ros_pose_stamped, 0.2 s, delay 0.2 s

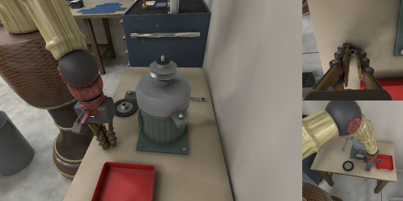R 568 -144 740, 1 0 -100, 91 42 1, 12. Camera 881 -316 1191, -45 60 -66, 83 55 -6
pose: {position: {x: 0.5680, y: -0.1444, z: 0.7404}, orientation: {x: 0.538, y: 0.843, z: 0.003, w: 0.003}}
gripper: {position: 0.0121}

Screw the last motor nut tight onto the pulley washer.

pose: {position: {x: 0.5711, y: -0.1396, z: 0.7715}, orientation: {x: 0.521, y: 0.853, z: 0.003, w: 0.003}}
gripper: {position: 0.0088}
